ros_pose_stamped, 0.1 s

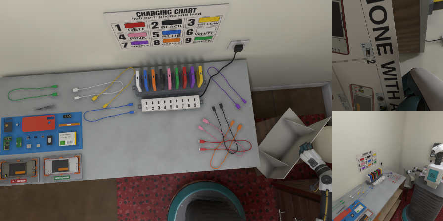R 546 -408 726, 63 -24 -74, 45 89 9, 0, tips 15 39 124, 21 52 125, 4 52 126, -13 55 121, -28 57 109. Base. Camera 456 310 2091, 17 2 -99, 9 -100 -1
pose: {position: {x: 0.5464, y: -0.4076, z: 0.7256}, orientation: {x: 0.231, y: 0.904, z: -0.042, w: 0.358}}
gripper: {position: 0.0000}
thumb: {thumb_x: 0.0150, thumb_y: 0.0390, thumb_z: 0.1240}
index: {index_x: 0.0210, index_y: 0.0517, index_z: 0.1254}
middle: {middle_x: 0.0040, middle_y: 0.0523, middle_z: 0.1257}
ring: {ring_x: -0.0127, ring_y: 0.0550, ring_z: 0.1207}
little: {little_x: -0.0278, little_y: 0.0566, little_z: 0.1085}
base: {forward: 0.0000, left: 0.0000, turn_left: 0.000}

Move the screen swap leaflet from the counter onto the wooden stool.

pose: {position: {x: 0.5506, y: -0.3974, z: 0.7240}, orientation: {x: 0.220, y: 0.906, z: -0.058, w: 0.356}}
gripper: {position: 0.0004}
thumb: {thumb_x: 0.0153, thumb_y: 0.0550, thumb_z: 0.1180}
index: {index_x: 0.0196, index_y: 0.0412, index_z: 0.1211}
middle: {middle_x: 0.0047, middle_y: 0.0450, middle_z: 0.1219}
ring: {ring_x: -0.0125, ring_y: 0.0545, ring_z: 0.1206}
little: {little_x: -0.0273, little_y: 0.0570, little_z: 0.1089}
base: {forward: 0.0001, left: -0.0002, turn_left: 0.000}
